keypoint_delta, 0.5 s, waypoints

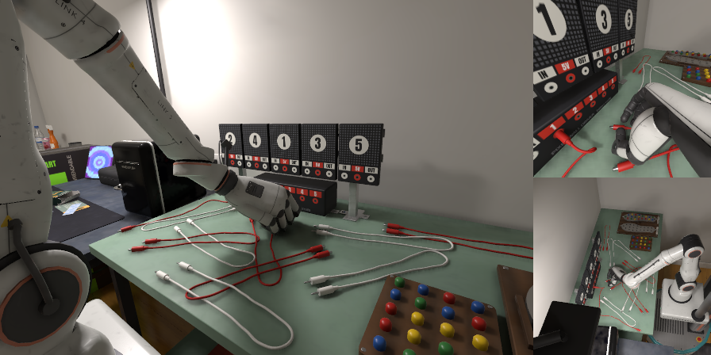R 14 317 665, 20 82 53, 93 0 -36, 4, tips 24 48 155, 25 85 157, 9 62 105, -14 57 94, -31 55 84. Base. Camera 1097, -2 28 96, 100 6 0

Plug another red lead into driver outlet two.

R500500500504500498496500502t500506500i501491500m500500500r500500500l501500499 B500500500
